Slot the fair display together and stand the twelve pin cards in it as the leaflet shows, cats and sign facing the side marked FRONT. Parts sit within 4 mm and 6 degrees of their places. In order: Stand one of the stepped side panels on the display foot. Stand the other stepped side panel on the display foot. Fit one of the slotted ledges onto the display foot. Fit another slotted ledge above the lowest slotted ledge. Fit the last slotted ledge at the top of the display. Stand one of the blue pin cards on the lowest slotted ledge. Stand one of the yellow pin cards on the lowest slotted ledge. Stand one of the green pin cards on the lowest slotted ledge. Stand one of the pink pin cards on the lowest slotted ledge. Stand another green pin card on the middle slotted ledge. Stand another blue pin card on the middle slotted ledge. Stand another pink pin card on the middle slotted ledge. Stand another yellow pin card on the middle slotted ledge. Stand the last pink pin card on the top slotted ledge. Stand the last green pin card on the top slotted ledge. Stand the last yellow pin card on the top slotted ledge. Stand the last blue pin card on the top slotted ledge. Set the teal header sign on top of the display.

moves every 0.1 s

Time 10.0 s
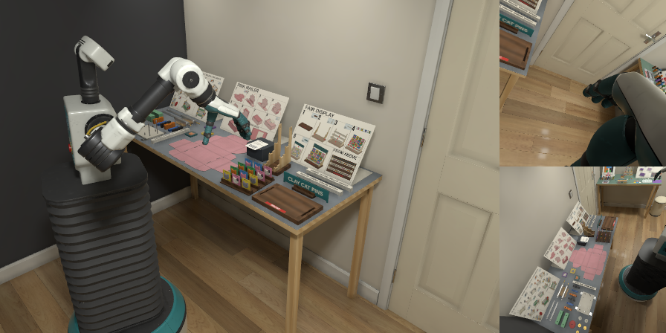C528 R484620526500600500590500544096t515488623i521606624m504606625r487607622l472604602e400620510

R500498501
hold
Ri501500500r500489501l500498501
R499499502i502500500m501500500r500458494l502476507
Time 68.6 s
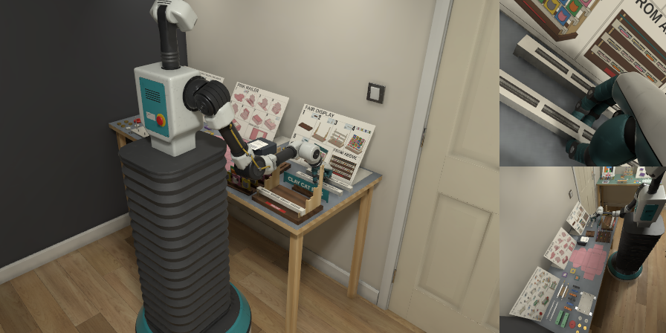C528 R582742675500600500572500570019t515528625i524562626m506562625r490540566l478540559e501687611

Rt501517496i499492498m500495498r500500497l501500497
Rt501518495i498491498m500494498
Rr500500497
R499497500i498490497m499494497r500500497l501500498
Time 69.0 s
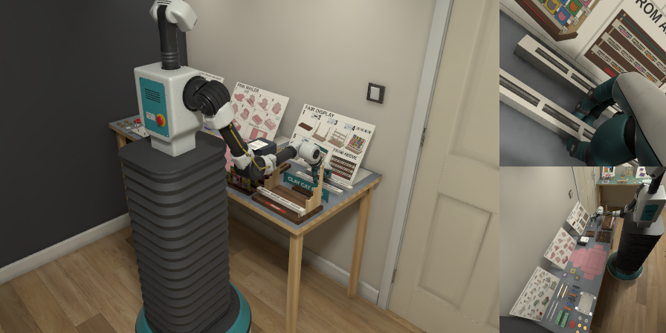C528 R582742675500600500572500570017t515530624i524562626m507562625r490540562l479540556e501687611

R499490500t502516495l501501498
R499479500499500501500r500500497l500501498
R499464501497500503500
R499452500494500505500r500501497l500500498
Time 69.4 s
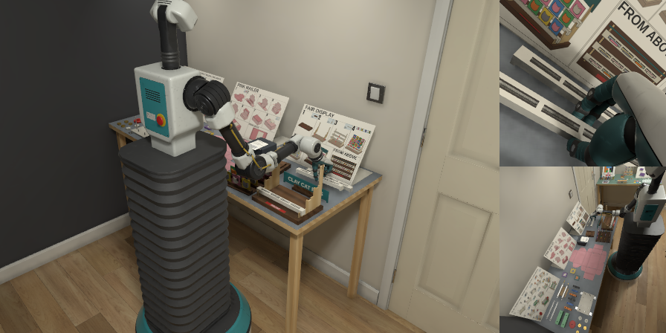C528 R582734675498600498572503569017t515530624i524562626m506563625r490540559l479541554e502687611

R495445496493500505500
R490443490494500505500l500501498
R482446482496500503500
R476449476497500502500r500501499
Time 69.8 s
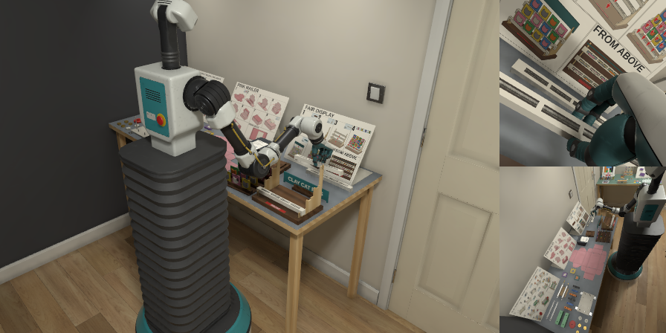C528 R578713670493599491572511569017t515530624i524562626m506563625r490541557l478541552e505685611

R472453472498500502500
R471453470498500502500
R471454470r499501499l500500499
R471454471498500502500
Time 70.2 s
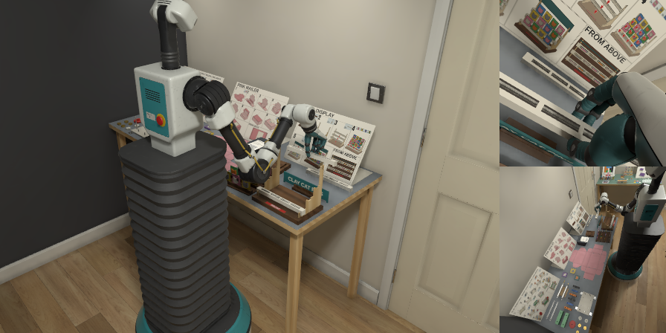C528 R567696659492599489572513568017t515530624i524562626m506563625r490542556l478542551e505687602

R471455471498500502500
R469458470
R466469466
R463485463
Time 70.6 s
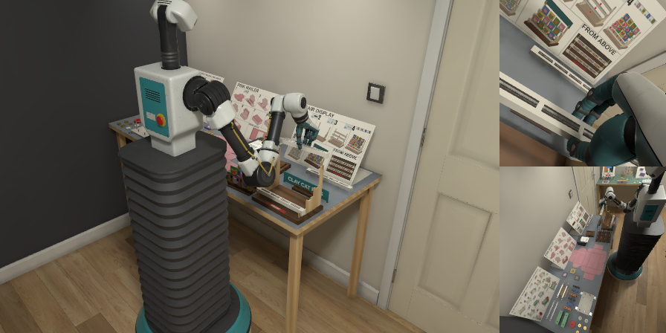C528 R555683647491599488572515568017t515530624i524562626m506563625r490542556l478542551e509685591

R464510465500500500500
R467530469502500498500
R471543475503500498500
R476548480503500498500
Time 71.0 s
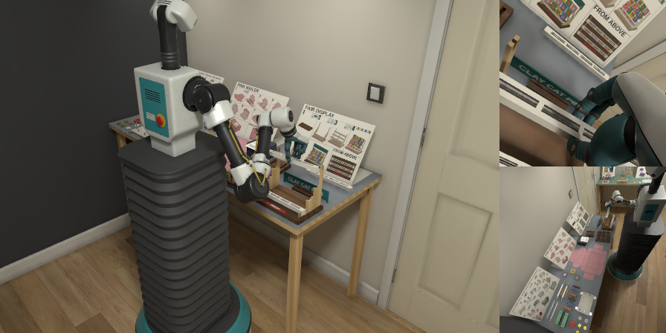C528 R544694635493599491572511568017t515530624i524562626m506563625r490542556l478542551e503682561

R480552484504500497500
R485553488504500497500
R494545496501500500500
R502537504498500505500
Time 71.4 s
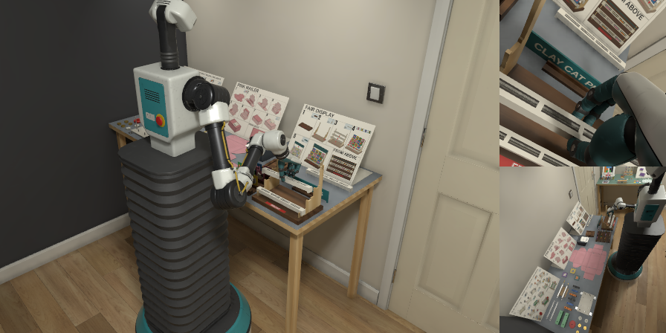C528 R540714631495600494572508569017t515530624i524562626m506563625r490542556l478542551e484683551

R507525509497500507500
R507514508497500507500
R504505505
hold
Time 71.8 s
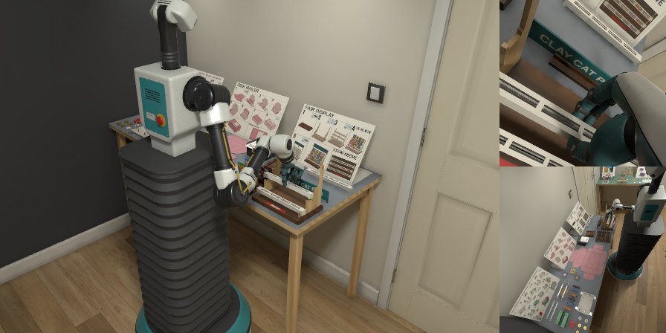C528 R542719633487599491571516568017t515530624i524562626m506563625r490542556l478542551e485686557

hold
R499498501
hold
hold
R500499502499500500500
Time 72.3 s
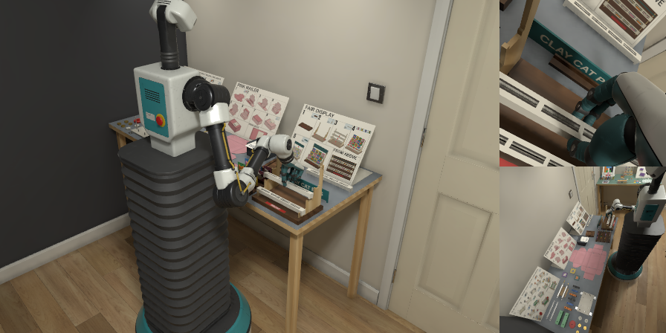C528 R542719633487599491571516568017t515530624i524562626m506563625r490542556l478542551e485686558

R500500503
hold
R500499502
hold
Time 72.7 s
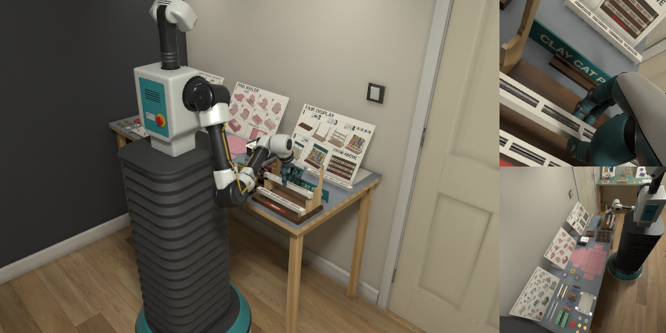C528 R542719633487599490571516568017t515530624i524562626m506563625r490542556l478542551e484687559

hold
R500502501502500501500
R501505500503501503500
R501507500503501503500
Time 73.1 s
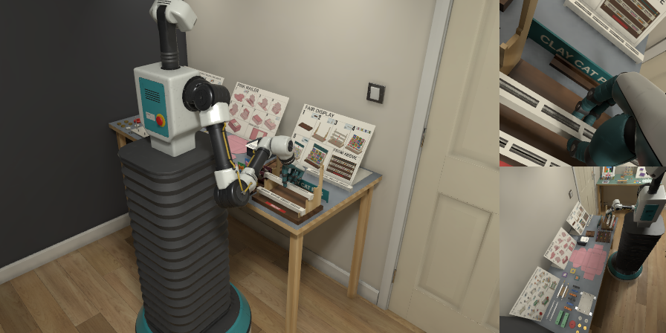C528 R542721633485599493571516568017t515530624i524562626m506563625r490542556l478542551e486686557

R500505501
R498502503
R497500504499500499500
R497501504498500498500
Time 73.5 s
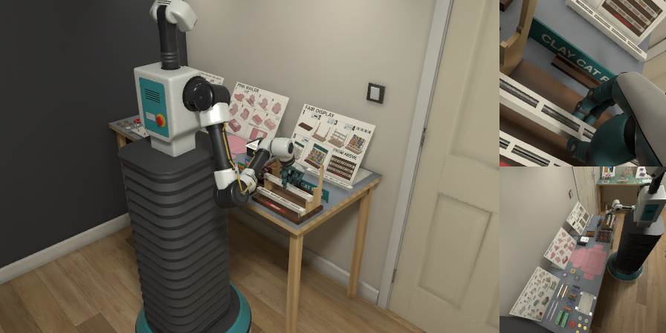C528 R542722634485599493572516568017t515530624i524562626m506563625r490542556l478542551e485686557

R498503503498500497500
R500502503498500498500
hold
R502499502500500499500
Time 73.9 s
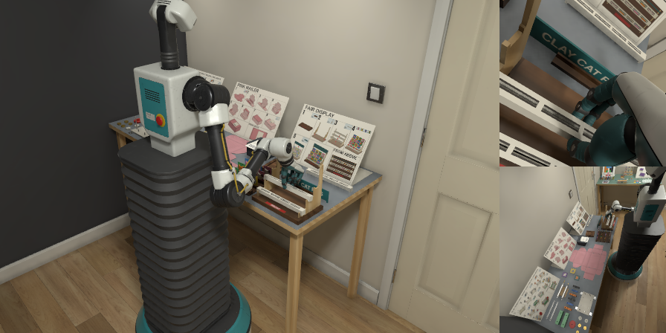C528 R542723634487599491572516568017t515530624i524562626m506563625r490542556l478542551e482688561

R502499502501500498500
R501499501504500495500
R498500500507500493500
R497502498509500492500
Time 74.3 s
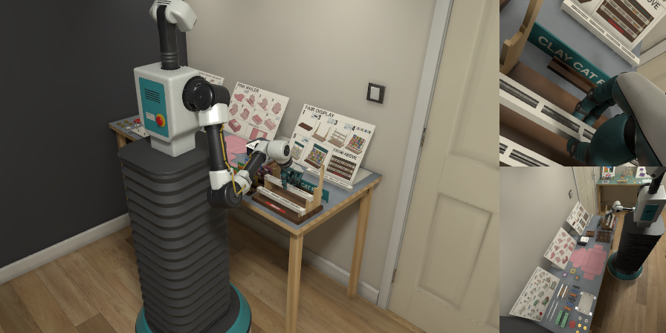C528 R542723634492600496573509568017t515529624i524561626m506562625r490542556l478542551e480687558

R497502498508500492500
R498502499505500495500
R498501501
R499501501
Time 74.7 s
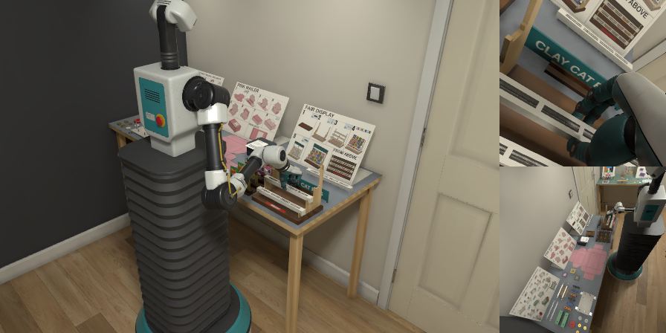C528 R542725634499600504573498568017t515530624i524561626m506562625r490542556l478542551e476685553

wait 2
R499499501t501512497i499493498m500496499r500501500
R499498501t500504499i500498499m500499499
Rt500499500i500501500m500501500r500499500
Rt500497500i500503500m500503500r500499500
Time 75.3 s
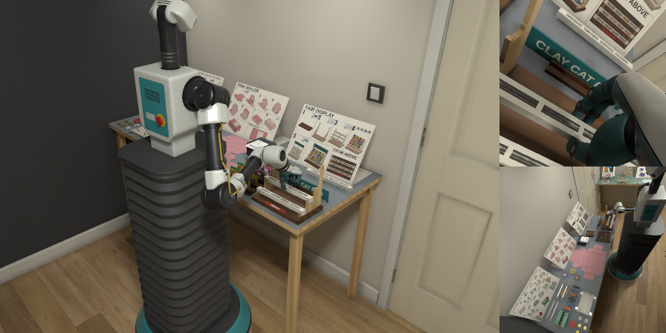C528 R542724634499600503573498568020t514528624i524563626m506564625r490542556l478542551e475685553

Rt500495500i499504500m500505500
Rt500495500i500507499m500506500r500499504l501499504
Rt501498500i500505499m500503500l500499503
R500497501i500502500r500499507l501498505
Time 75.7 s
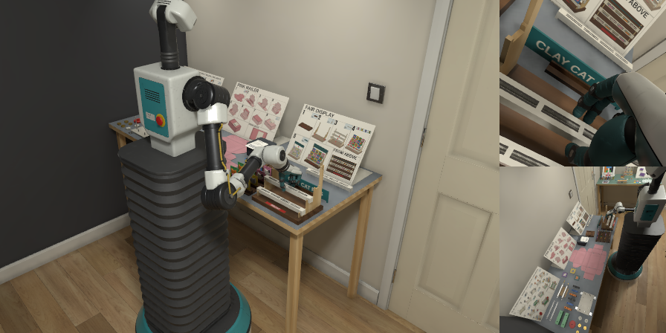C528 R542724634499600503573498568030t515524624i524569625m506569625r490541560l478540554e475685553

R500489501l500499503
R501480503t500499500i500501500m500502500r500500504l500500503
R507471508r500500502l500500503
R515470516499500500500r500500502l501500502
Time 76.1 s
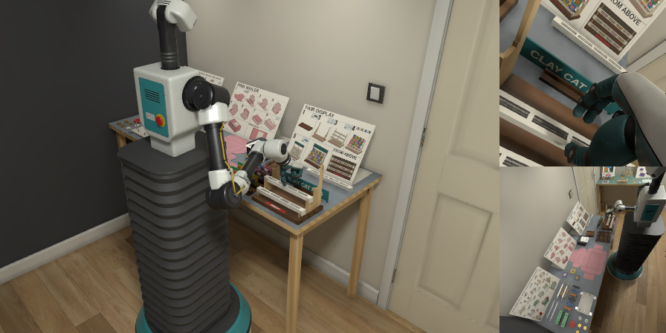C528 R543717635499600503573498568032t515524624i524570625m506571625r490540565l478539558e480684552

R527485527t500499500
R536502537499499500500l501500501
R542514543
R543515543499499499500
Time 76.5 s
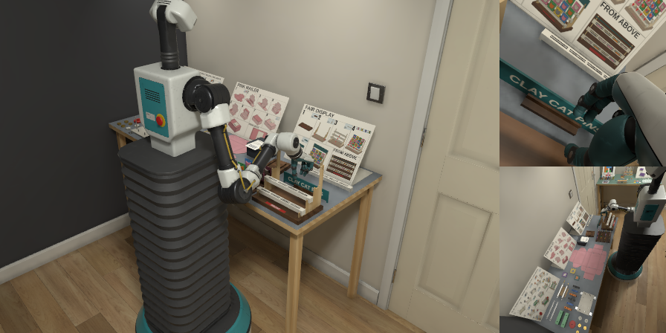C528 R557718648499600502572499569033t515523624i524570625m506571625r490540566l479539559e488690570

R543515542
R543515541
R543515541499500499500
R543515542
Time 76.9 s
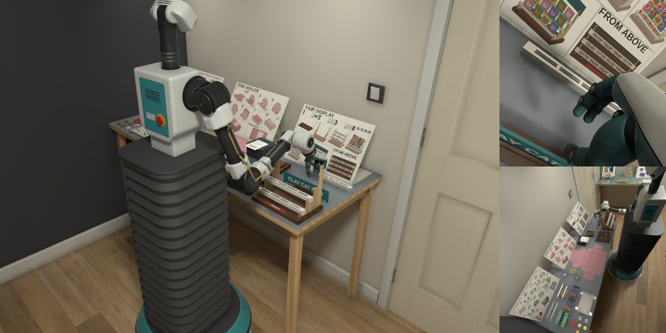C528 R574724664499600501572500569033t515523624i524571625m506571625r490540566l479539559e497691593

R543515542
R542515541
R540515538500500498500
R536515534
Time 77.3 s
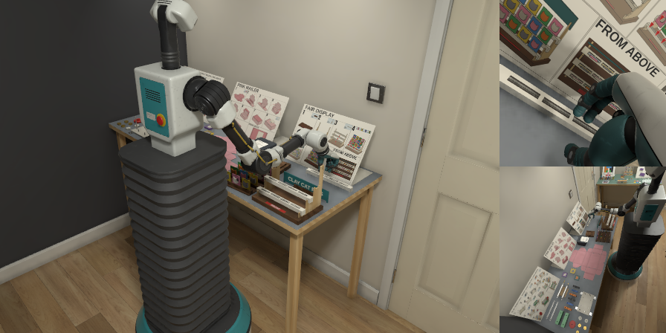C528 R590730680499600500572501570033t515523624i524571625m506571625r490540566l479539559e508683614

R524516522
R511515511500500499500
R502510502
hold
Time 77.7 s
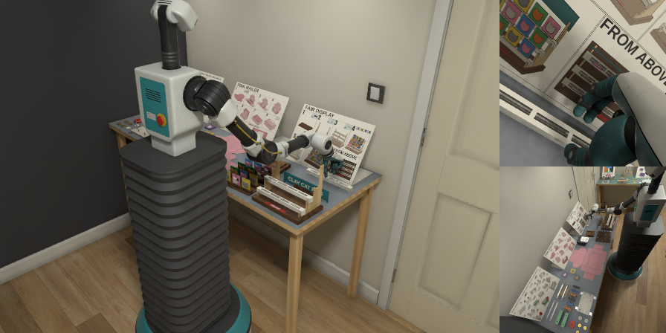C528 R595735684499600500571500570033t515523624i524571625m506571625r490540566l479539559e513677623

R499499499
hold
hold
R499501500
